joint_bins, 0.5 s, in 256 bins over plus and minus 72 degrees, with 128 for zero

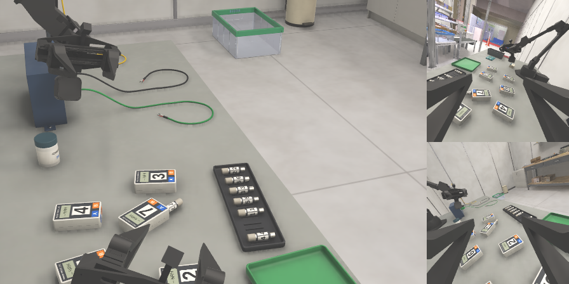R joints -10 -17 155 101 70 57, 331 -327 180, 51 85 -14, 80 -53 -27, 61. L joints 29 7 125 109 63 59, 346 112 198, 5 -99 -9, -97 -7 25, 66. Camera 193 -730 561, 36 78 -51, 91 -40 2

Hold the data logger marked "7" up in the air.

154 132 120 131 109 103 236 128 126 127 123 123 148 255
